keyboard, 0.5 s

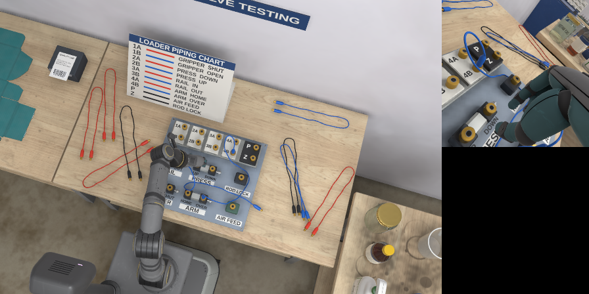R -58 1811 489, 4 99 16, 99 -1 -17, 12, tips 13 22 104, 13 56 106, 5 37 63. Base. Camera 1957, 2 96 29, 100 -2 0

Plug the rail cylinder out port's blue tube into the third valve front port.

> d78 s57 i10 e32 l6
